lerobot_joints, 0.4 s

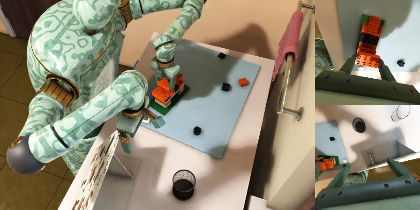R joints 159 55 -107 111 -101 129 -171, 442 -266 1052, 0 0 -100, 0 -100 0, 110. L joints 115 35 -96 135 124 -102 26, 383 108 827, 1 -1 -100, 96 -27 1, 62. Torso joints 153. Base. Camera 701 -678 1868, -24 53 -82, 92 38 -2
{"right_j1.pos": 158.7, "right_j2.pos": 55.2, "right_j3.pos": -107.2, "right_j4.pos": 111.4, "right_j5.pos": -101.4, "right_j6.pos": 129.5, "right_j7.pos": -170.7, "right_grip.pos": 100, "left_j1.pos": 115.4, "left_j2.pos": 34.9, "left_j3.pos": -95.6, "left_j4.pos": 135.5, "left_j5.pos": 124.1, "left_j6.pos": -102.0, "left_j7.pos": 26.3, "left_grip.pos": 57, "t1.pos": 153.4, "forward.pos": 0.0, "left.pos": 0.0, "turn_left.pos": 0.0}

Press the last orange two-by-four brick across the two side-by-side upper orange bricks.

{"right_j1.pos": 158.6, "right_j2.pos": 55.2, "right_j3.pos": -107.3, "right_j4.pos": 111.4, "right_j5.pos": -101.5, "right_j6.pos": 129.3, "right_j7.pos": -170.6, "right_grip.pos": 100, "left_j1.pos": 112.8, "left_j2.pos": 35.5, "left_j3.pos": -95.3, "left_j4.pos": 135.9, "left_j5.pos": 122.9, "left_j6.pos": -103.3, "left_j7.pos": 25.8, "left_grip.pos": 48, "t1.pos": 154.2, "forward.pos": 0.1, "left.pos": 0.0, "turn_left.pos": 0.0}
